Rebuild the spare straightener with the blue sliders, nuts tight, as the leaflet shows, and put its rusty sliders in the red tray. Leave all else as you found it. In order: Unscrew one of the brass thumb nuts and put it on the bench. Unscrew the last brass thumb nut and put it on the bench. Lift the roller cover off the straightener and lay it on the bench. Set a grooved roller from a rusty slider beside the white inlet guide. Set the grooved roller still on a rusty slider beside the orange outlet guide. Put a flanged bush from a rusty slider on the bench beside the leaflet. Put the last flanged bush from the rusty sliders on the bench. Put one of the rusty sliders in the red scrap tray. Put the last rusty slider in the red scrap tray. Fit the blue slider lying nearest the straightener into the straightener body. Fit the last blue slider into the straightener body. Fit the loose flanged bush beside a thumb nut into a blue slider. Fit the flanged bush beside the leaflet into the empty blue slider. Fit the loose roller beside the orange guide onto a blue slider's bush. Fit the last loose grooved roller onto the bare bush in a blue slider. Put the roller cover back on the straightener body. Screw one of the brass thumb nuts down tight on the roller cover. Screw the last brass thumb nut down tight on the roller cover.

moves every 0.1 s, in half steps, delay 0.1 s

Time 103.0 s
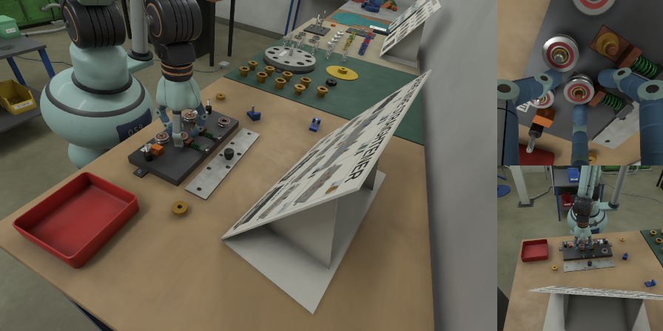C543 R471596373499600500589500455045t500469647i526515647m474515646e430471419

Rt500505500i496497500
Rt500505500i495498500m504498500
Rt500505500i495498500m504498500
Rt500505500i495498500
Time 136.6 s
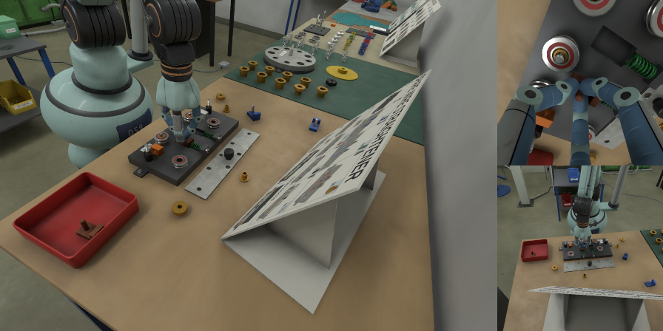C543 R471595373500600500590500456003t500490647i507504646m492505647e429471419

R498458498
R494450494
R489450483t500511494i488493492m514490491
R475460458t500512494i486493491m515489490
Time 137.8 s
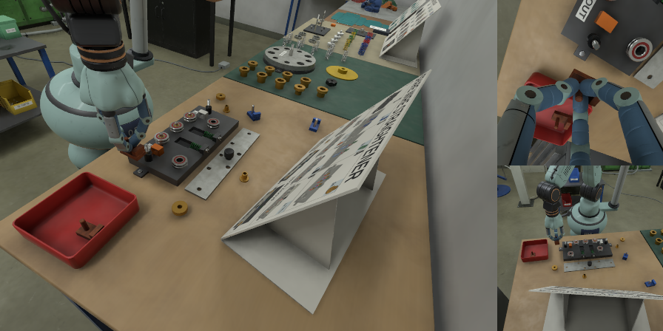C543 R451580342500600501591500458002t500490647i506504646m492505647e425471411

R449506421
R456514431498498500500
R467522450
R482524473
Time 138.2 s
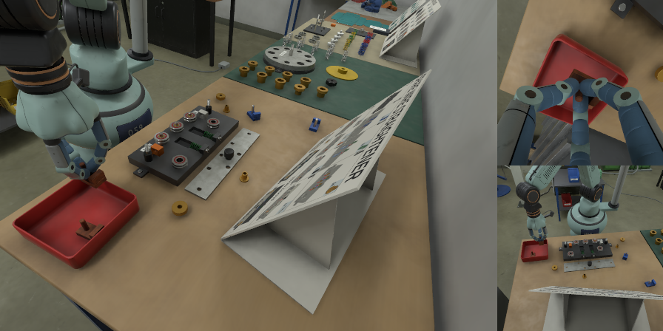C543 R439581324500600501591500459002t500490647i506504646m492505647e425476399

R493520488
R498512496
hold
R500500502
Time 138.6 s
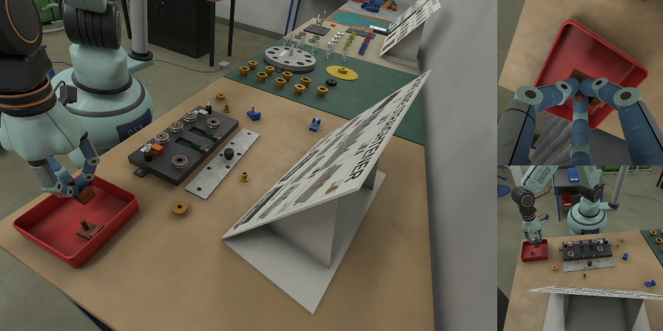C543 R437586320500600501591500459002t500490647i506504646m492505647e425478394

hold
Rm516487489
hold
R502504500
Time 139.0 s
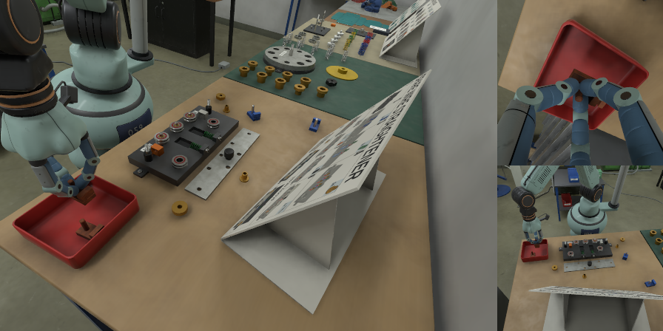C543 R437586321500600500591500459002t500490647i506504646m492505647e425478395

R504516500
R504526500
R502532500
R500534500
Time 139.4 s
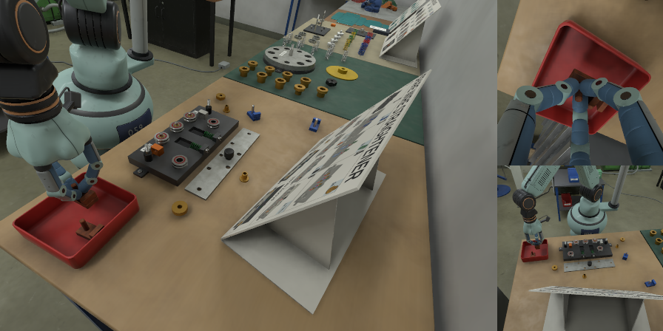C543 R437589321500600500591500459002t500490647i506504646m492505647e425479393

R500528500
R500522500
R500518500
R500510500
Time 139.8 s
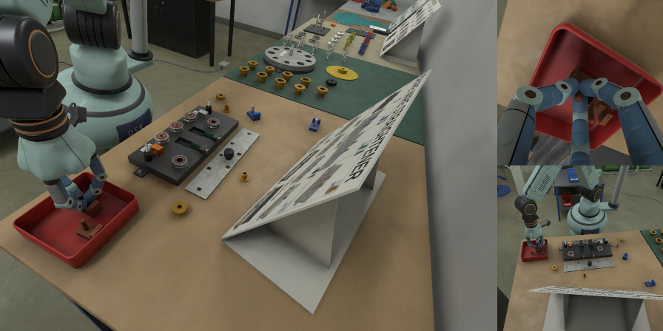C543 R437596321500600500591500459002t500490647i506504646m492505647e426481390

R500504500
hold
Rt499513493i487492491
hold
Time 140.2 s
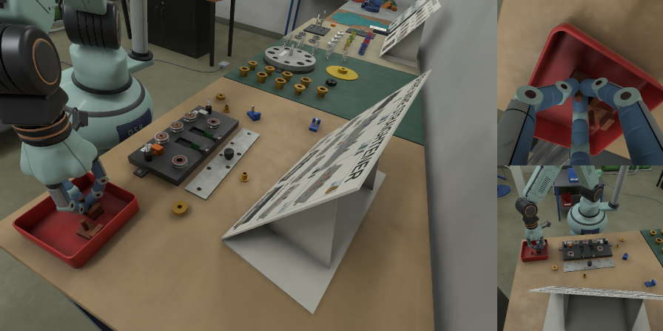C543 R437597321500600500591500459002t500490647i506504646m492505647e426482389

Rt500507497i493496496m509493495
Rt500501500i499500500m501500500
Rt500498500i502501500m498501500
Rt500496500i503502500m496502500
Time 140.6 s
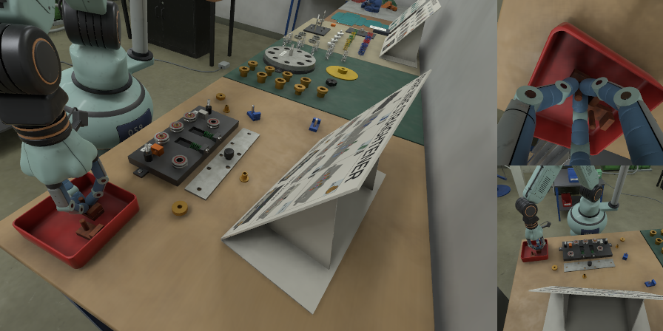C543 R437597321500600500591500459004t500489647i507504647m491506648e426482389

Rt500492499i508505499m492504499
Rt500492499i508505500m493504499
Rt500496499i506503500m496502499
Rt500499500
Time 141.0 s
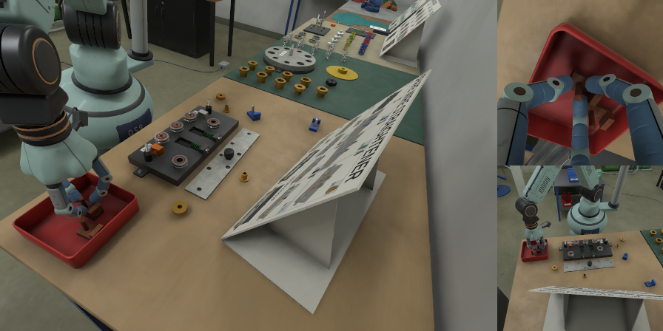C543 R437597321500600500591500459020t500481646i514509646m484509647e426482389

hold
R500498500
hold
hold
R500496500
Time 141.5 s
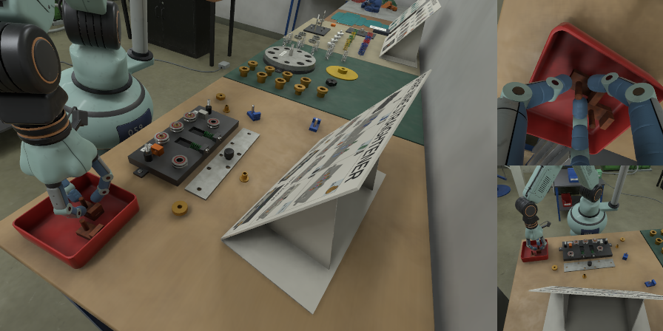C543 R437597321500600500591500459021t500481647i516509646m484509647e426482390

R500490500
R500480500
R500468500
R505458508
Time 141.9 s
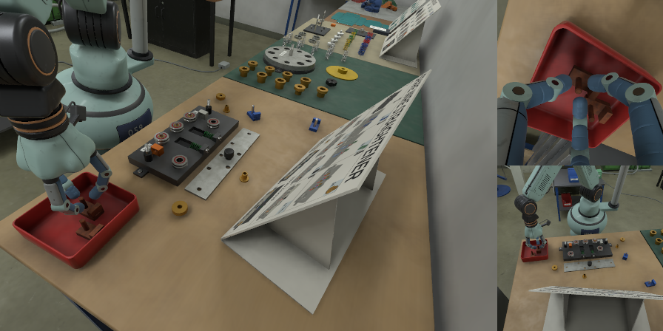C543 R437594320500600500591500459021t500481647i516509646m484509647e426481391

R513452519500504500500
R530458538500510500500
R550474563500514500500
R563488578500514500500
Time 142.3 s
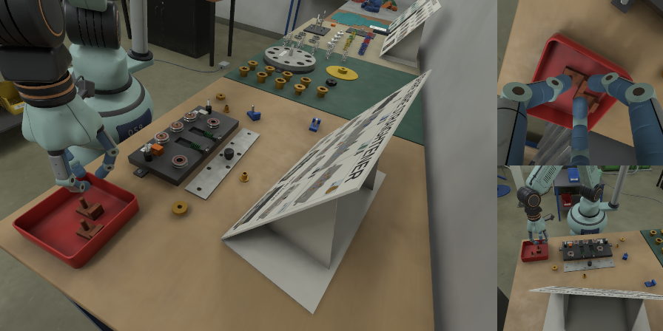C543 R442584327500600500589500455021t500481647i516509646m484509647e426477398

R569496586502514500500
R571500589502514500500
R571500587500514500500
R571500589500516500500
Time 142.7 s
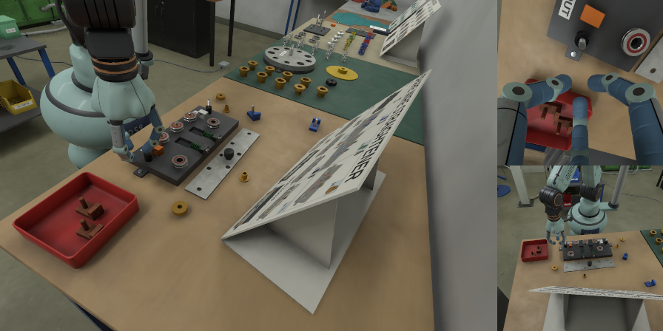C543 R457583346499600499584500445021t500481647i516509646m484509647e427472410

R571500589502516498500
R571500587502514498500
R571500587502514498500
R571502587502514498500
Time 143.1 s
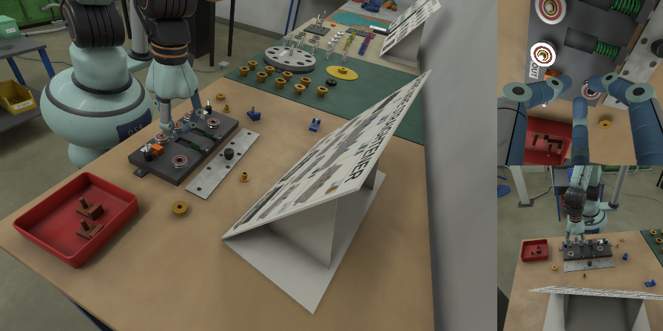C543 R473583365499600499577500436021t500481647i516509646m484509647e427470419

R571500587502514498500
R571500587502516500500
R571500587502516500500
R573502587502514498500
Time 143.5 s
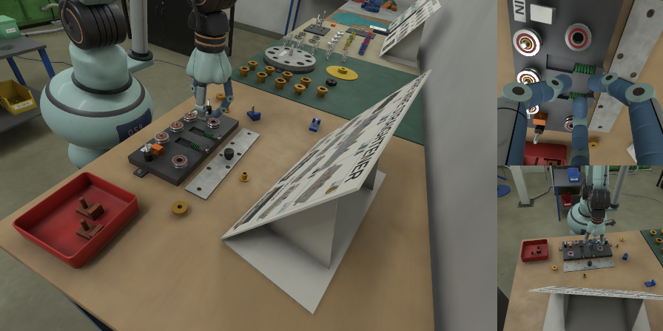C543 R488583384499600499569500428021t500481647i516509646m484509647e429469423

R573502587502514498500
R571500587500514498500
R571500587500514498500
R567506580502516498500
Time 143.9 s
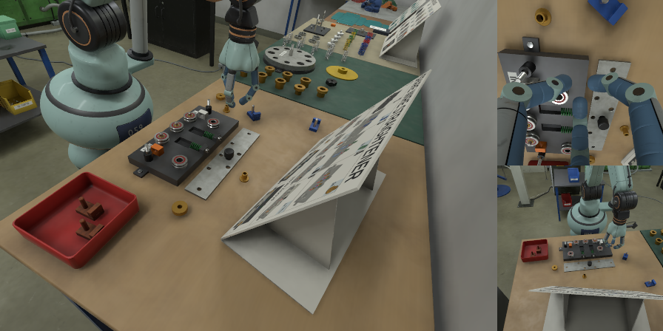C543 R504583404499600499561500421021t500481647i516509646m484509647e434471425

R556518568502516498500
R541526547502514498500
R523528523502510500500
R507520508502506500500
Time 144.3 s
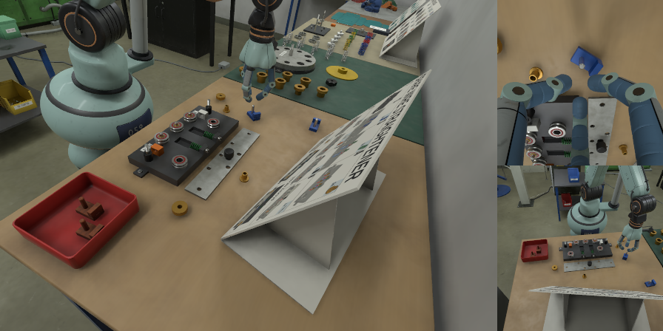C543 R514587417499600500552500414021t500481647i516509646m484509647e443474427

R502508502
R500502500
hold
hold
R502506502500500498500
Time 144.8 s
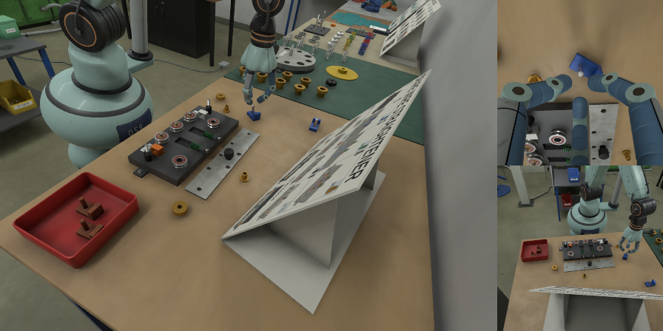C543 R515589417500600500550500414021t500481647i516509646m484509647e445475427

R506512506
R507514508
R506514506498502500500
R504526504
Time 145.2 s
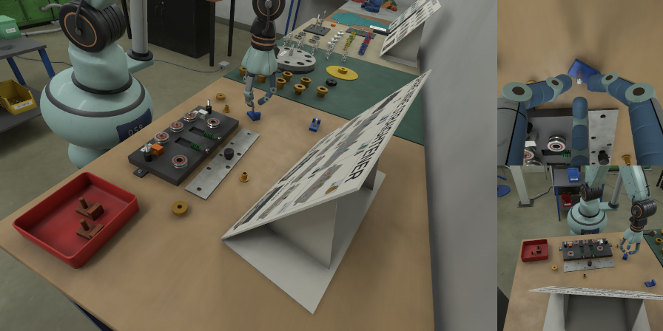C543 R516592418500600500550500413021t500481647i516509646m484509647e446476427

R502538502500500500500
R500530500
R498516498
R498506500
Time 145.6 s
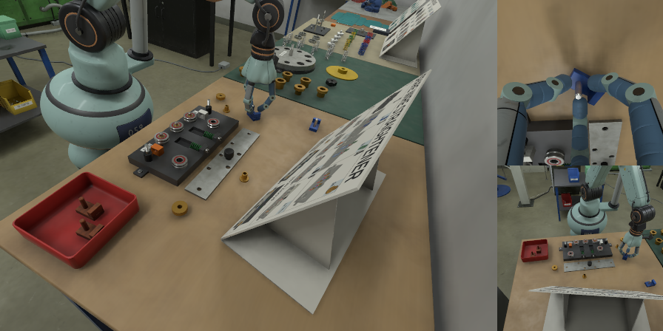C543 R516598419500600500550500413021t500481647i516509646m484509647e450478426

R500502500
hold
hold
Rt500505500i496498500m504498500
hold
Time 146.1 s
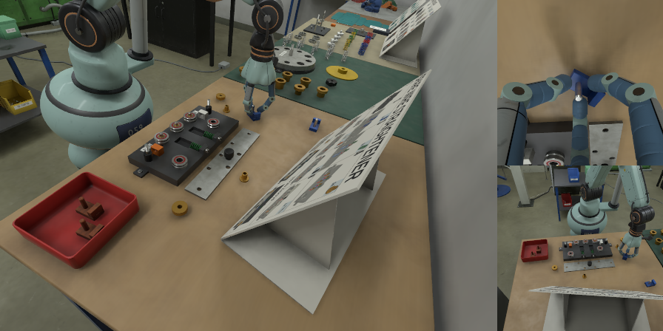C543 R516598419500600500550500413021t500481647i516509646m484509647e450478426

Rt500505500m504498500
Rt500505500i496498500m505497500
Rt500505500i496498500
Rt500505500i496498500m505497500
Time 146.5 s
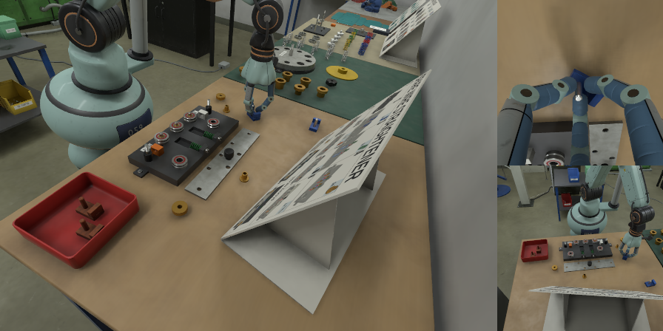C543 R516598419500600500550500413009t500488647i511507646m489506647e450478426

Rt500499500i496498500m505497500
Ri496497500m500500499
Rt500503499i499499499m503498498
Rt500509497i493496496m509495495
Rt500512495i489494493m513492493
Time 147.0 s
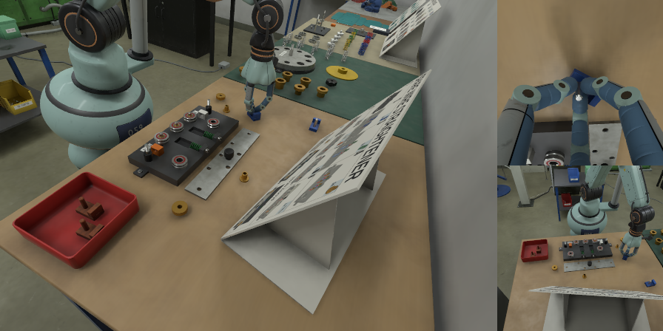C543 R516598419500600500550500413005t500489647i508504647m490506647e450478426

Ri489494493
Rm512492492
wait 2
R500488500
R500474500
R498460498500494500500
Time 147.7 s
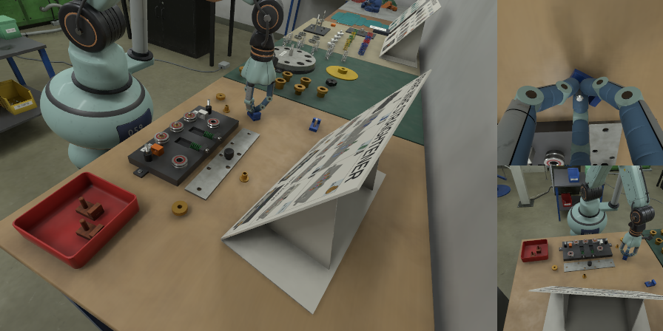C543 R516598419500600500550500413003t500490647i508504646m492505647e450478426

R492448494500488500500
R479440481500484500500t500511495i489494493m514491492
R464440466500480500500t500512493i487493491m515491490
R447460449502480500500t500513493i486492491m517490489
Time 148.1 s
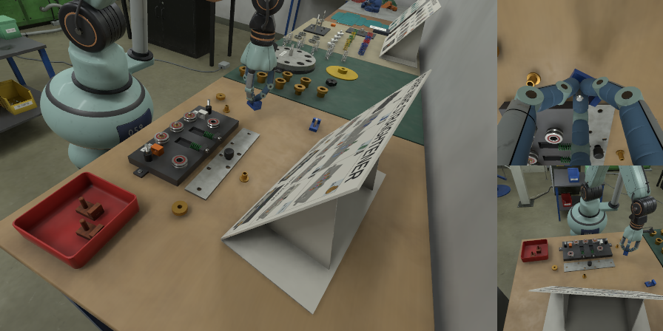C543 R514587417501600500556499417003t500490647i508504646m492506647e442474427

R436482436500480502500
R432496430500478502500
R430500429500478502500m516489489
R430500429498480500500
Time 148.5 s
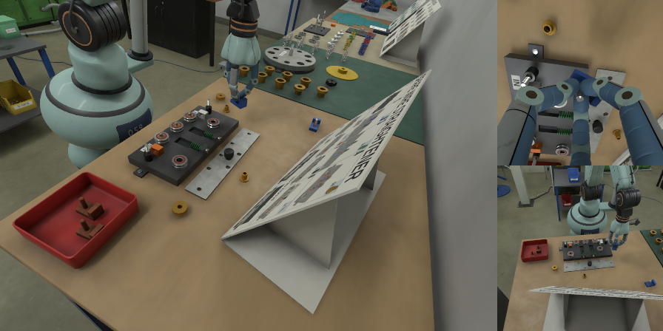C543 R501581403501600501569500428002t500491647i507504646m492506647e431470426

R430500429498480500500
R428500429500478502500
R430502429500478502500
R432508432498480502500
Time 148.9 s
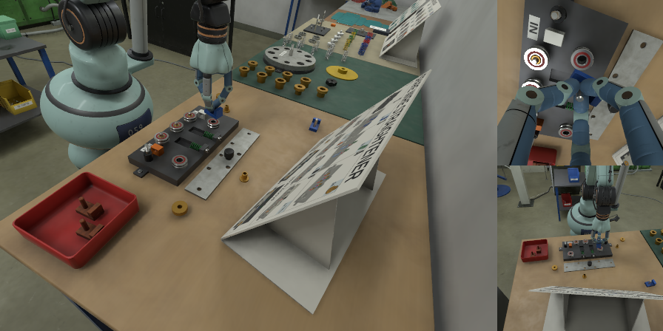C543 R485581388501600501580500440002t500491647i507504646m492506647e425468426

R438516438498480502500
R457528455498482502500
R476538474498486502500i486493491m517489488
R491536487
